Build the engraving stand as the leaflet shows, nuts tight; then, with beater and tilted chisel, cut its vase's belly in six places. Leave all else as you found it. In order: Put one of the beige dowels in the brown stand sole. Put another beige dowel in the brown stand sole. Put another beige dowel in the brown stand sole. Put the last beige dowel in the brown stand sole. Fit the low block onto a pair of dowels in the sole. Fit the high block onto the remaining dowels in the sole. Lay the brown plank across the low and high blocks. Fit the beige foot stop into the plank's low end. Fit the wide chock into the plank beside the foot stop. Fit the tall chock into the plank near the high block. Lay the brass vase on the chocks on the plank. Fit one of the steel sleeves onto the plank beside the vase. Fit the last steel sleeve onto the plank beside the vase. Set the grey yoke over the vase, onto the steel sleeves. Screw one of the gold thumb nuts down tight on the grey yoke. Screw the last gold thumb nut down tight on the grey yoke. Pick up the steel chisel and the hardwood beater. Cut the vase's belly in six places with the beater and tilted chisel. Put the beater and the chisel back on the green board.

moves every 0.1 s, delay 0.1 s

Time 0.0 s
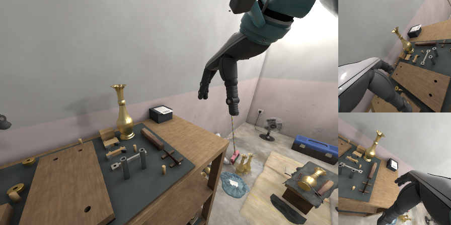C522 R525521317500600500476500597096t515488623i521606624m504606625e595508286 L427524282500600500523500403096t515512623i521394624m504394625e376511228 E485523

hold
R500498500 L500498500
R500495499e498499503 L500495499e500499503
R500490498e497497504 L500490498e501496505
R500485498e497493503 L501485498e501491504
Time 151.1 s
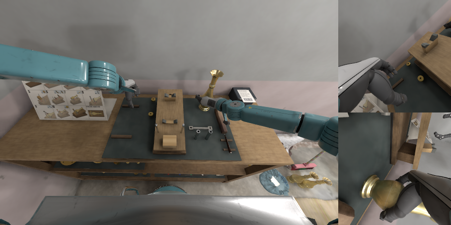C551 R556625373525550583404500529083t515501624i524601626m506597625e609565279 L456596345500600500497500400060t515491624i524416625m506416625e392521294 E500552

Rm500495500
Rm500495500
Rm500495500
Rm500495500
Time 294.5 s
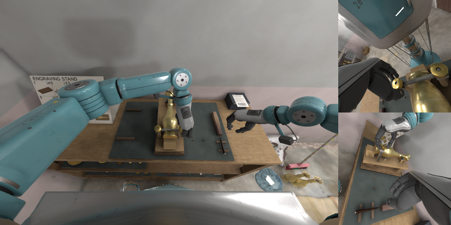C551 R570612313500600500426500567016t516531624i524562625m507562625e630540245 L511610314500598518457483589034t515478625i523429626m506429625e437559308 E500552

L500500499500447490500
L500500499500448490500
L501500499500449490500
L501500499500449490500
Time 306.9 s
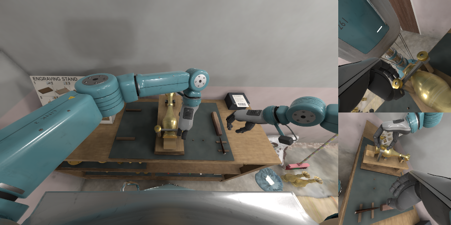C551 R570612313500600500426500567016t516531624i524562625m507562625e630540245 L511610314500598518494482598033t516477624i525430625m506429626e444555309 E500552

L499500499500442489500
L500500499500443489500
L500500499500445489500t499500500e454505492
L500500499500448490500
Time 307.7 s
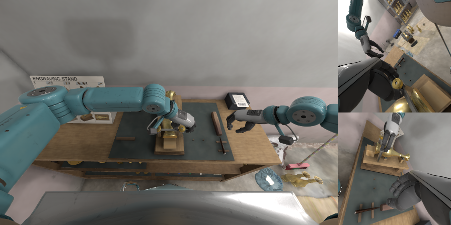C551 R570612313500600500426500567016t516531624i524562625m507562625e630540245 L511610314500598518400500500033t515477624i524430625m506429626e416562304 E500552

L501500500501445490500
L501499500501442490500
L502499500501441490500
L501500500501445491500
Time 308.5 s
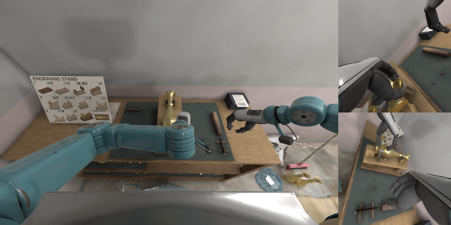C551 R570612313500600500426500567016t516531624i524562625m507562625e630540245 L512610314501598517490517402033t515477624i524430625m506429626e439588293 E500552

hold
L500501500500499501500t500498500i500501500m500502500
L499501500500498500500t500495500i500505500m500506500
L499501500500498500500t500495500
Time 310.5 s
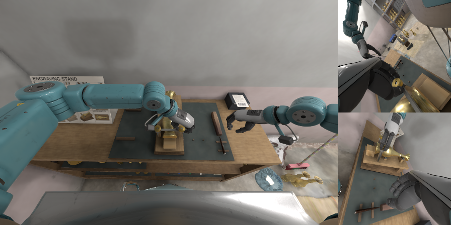C551 R570612313500600500426500567016t516531624i524562625m507562625e630540245 L511611314501598519407494536021t516471624i524435625m505435625e420555307 E500552

L499500501499551509500
L499500501499552510500
L499500501500553510500
L499500501501553510500e552489500
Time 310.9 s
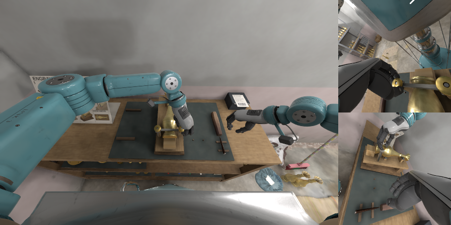C551 R570612313500600500426500567016t516531624i524562625m507562625e630540245 L511611314501599517457485589021t516471624i524435625m505435625e439554309 E500552

L499500501501553509500t501472489i497515495m500515493
L499500501501547509500
L499499501501537507500
L499499501500523505500
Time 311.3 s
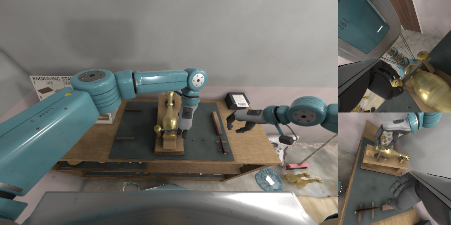C551 R570612313500600500426500567016t516531624i524562625m507562625e630540245 L511610314501599517528483595021t516471624i523435625m505435625e456550307 E500552

L499499501500510502500
hold
Lt499472489
L499499501501500500500
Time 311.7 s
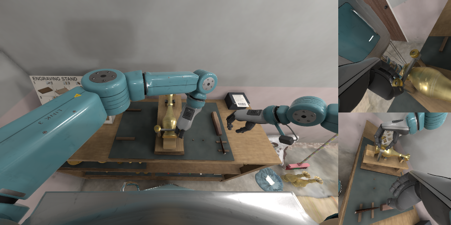C551 R570612313500600500426500567016t516531624i524562625m507562625e630540245 L511610314501599516542485589021t517471624i523435625m505436625e459550306 E500552

L499499501501504501500e503495500
L499499501500511502500
L499499501500513502500
Lt498472489
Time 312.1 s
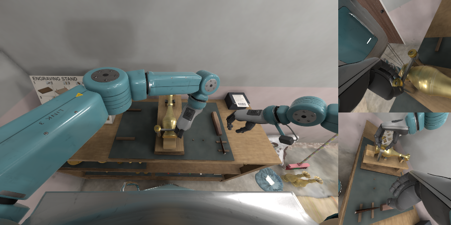C551 R570612313500600500426500567016t516531624i524562625m507562625e630540245 L511610314501599516553486584021t517471624i523435625m505436625e461549305 E500552

hold
hold
L499499500501508501500
L499499500501514502500
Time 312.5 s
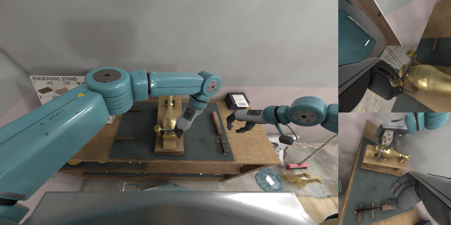C551 R570612313500600500426500567016t516531624i524562625m507562625e630540245 L511610314501599517557486581021t517471624i523435625m505436625e462549305 E500552

L499499501500511502500t497472489
L499499501500505501500
hold
hold
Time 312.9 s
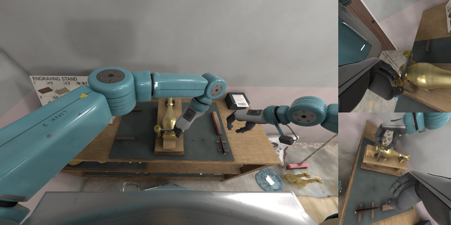C551 R570612313500600500426500567016t516531624i524562625m507562625e630540245 L511610314501599517565487574021t517471624i523435625m505436625e464548304 E500552

L499499501501508501500t496472489
L499499501501514502500
L499499501500511502500
hold
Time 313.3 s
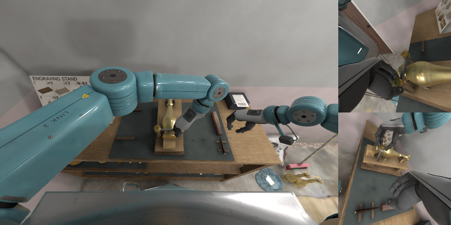C551 R570612313500600500426500567016t516531624i524562625m507562625e630540245 L511610314501599517575488565021t517471624i523435625m505436625e466548304 E500552

hold
L499499501501508501500t495472489m501514494
L499499501501515503500
L499499501501512502500
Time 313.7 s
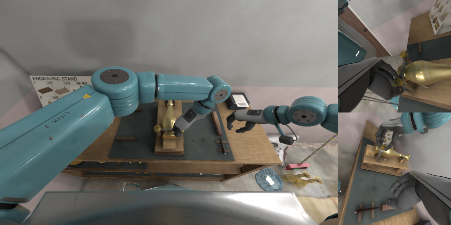C551 R570612313500600500426500567016t516531624i524562625m507562625e630540245 L511610314500599517581490557021t516471624i523435625m505436625e467547303 E500552

L499499501
L499499502500501500500
hold
Lt494472489
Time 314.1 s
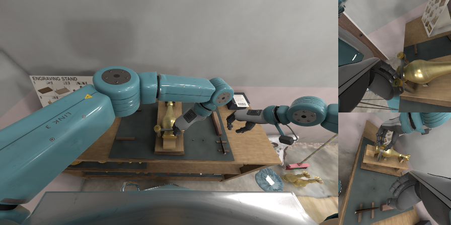C551 R570612313500600500426500567016t516531624i524562625m507562625e630540245 L511610314500599516584491554021t516471624i523435625m505436625e467547303 E500552

L499499501501502500500
L499499501501508501500e500503500
L499499501500514502500
L499499501500511502500e501504499
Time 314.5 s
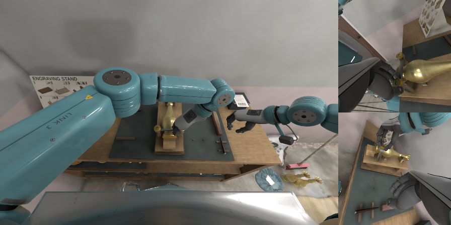C551 R570612313500600500426500567016t516531624i524562625m507562625e630540245 L511610314500599516589492546021t516471624i523435625m505436625e468548303 E500552

hold
Lt493472489
hold
L500500501501502500500
L500500501501509501500
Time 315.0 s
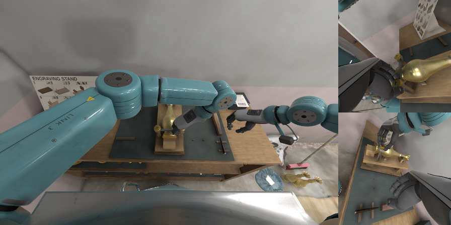C551 R570612313500600500426500567016t516531624i524562625m507562625e630540245 L511610314500599517590493542021t516472624i523436625m505436625e468549302 E500552

L500499500500514502500
L500500500500511501500
Lt492472489
hold
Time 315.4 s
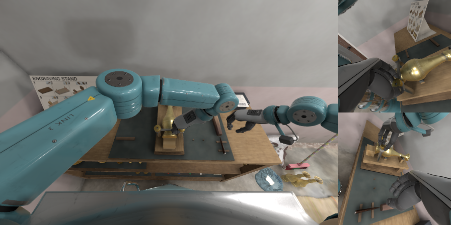C551 R570612313500600500426500567016t516531624i524562625m507562625e630540245 L511610314500599517595495531021t516472624i523436625m505436625e469548302 E500552

hold
L500500501500509502500
L500500501500516503500
L500499500500513502500t491472488
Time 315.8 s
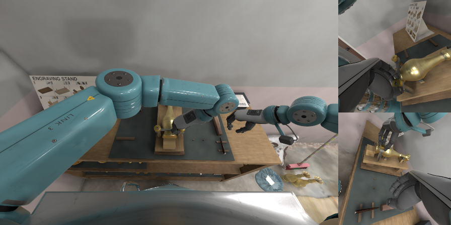C551 R570612313500600500426500567016t516531624i524562625m507562625e630540245 L511610314500599517596495526021t516472624i523436625m505436625e469548302 E500552

Li499512496
hold
L501500498
L501500498500502500500
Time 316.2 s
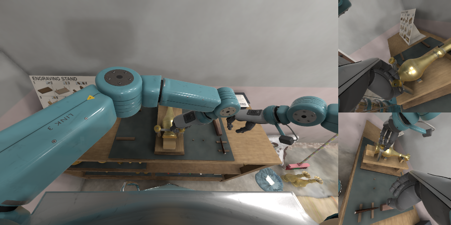C551 R570612313500600500426500567016t516531624i524562625m507562625e630540244 L511610314500599517599497516020t515471624i524439624m505435625e469547302 E500552

L501500498500509501500
L501500498500515502500
L500500498500512502500t491472489i498509497m501517493
hold
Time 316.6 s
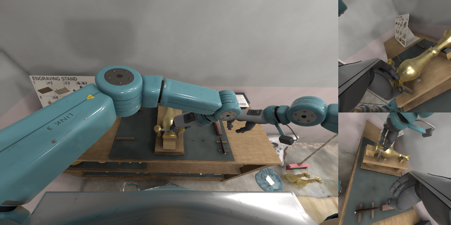C551 R570612313500600500426500567016t516531624i524562625m507562625e630540244 L511610315500598518600499503019t515471624i523440624m506434626e469546302 E500552

hold
Lm498516493
Lt496479493i499505498m498512495
Lt497493498i500502499m500504498
Lt500501500i500499500m501500500
Lt500501500i500499500m501499500
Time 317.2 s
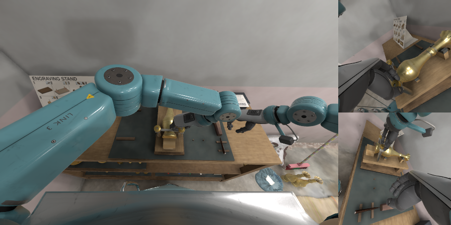C551 R570612313500600500426500567016t516531624i524562625m507562625e630540244 L511610315500598518600499502020t516472624i523440624m508434626e469546302 E500552

Lt499502500i500498500m500498500
Lt498502500i500498500m500498500
Lt498505500i500494501m500495500
Lt498506500i500490501m499494500
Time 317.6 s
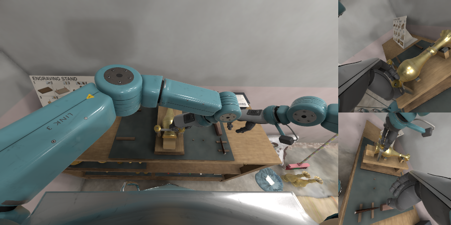C551 R570612313500600500426500567016t516531624i524562625m507562625e630540245 L511610314500598517600499502027t516475624i524437624m508431626e469546302 E500552

Lt499505500i500489501m499496500
Lt500502500i500494500
hold
Li500501500
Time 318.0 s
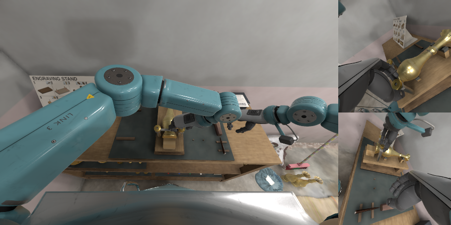C551 R570612313500600500426500567016t516531624i524562625m507562625e630540245 L511610314500599517600499502039t515480624i524427625m507426626e469546302 E500552

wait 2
L500490498
L500480497499497500500e499487501
L495477498497485499500e496481502
L490479499495471497500e491486505
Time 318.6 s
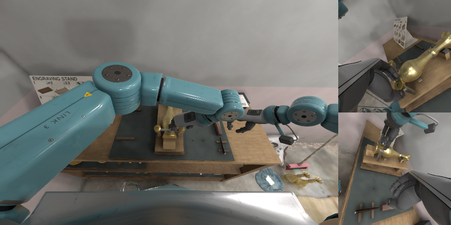C551 R570612313500600500426500567016t516531624i524562625m507562625e630540245 L511605313500599516600499506039t515480624i524427625m507426626e468542303 E500552

L486483501493462496500m499500499e485492507
L484486502492458496500e481499509
L484488503492457497500e474502508
L484489504493457497500e470505509
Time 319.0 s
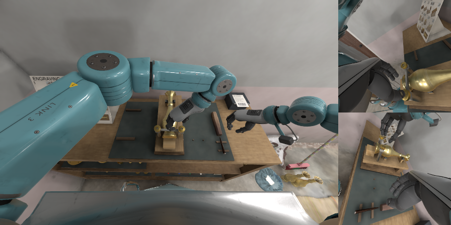C551 R570612313500600500426500567016t516531624i524562625m507562625e630540245 L505598313499600506581497558039t515480624i524427625m506427625e460540306 E500552

L484489507495456498500e467503509
L484490510498456499500e464499508
L485489513499456499500e461491506
L485489513500456499500e458489504
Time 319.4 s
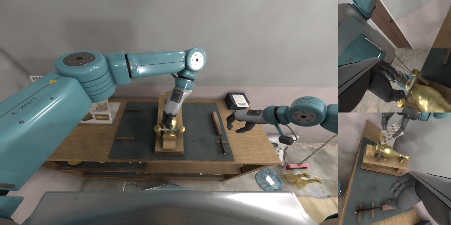C551 R570612313500600500426500567016t516531624i524562625m507562625e630540245 L498593316500600500529500596039t515480624i524427625m506427625e445539310 E500552

L484489512500456500500e454493501
L481490511500456500500e449500498
L476492510500456500500e444501494
L472493508499456500500e439498487
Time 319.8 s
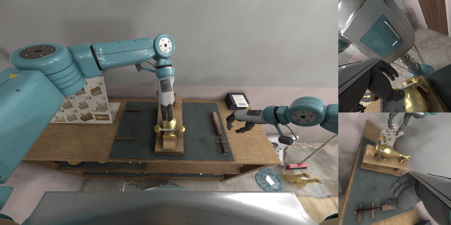C551 R570612313500600500426500567016t516531624i524562625m507562625e630540245 L491589322500600501465499594039t515480624i524427625m506427625e423538310 E500552

L470493507499456499500e438495481
L469493507500456500500e441493476
L471495506500456500500e447492473
L473496505500456500500e452491470
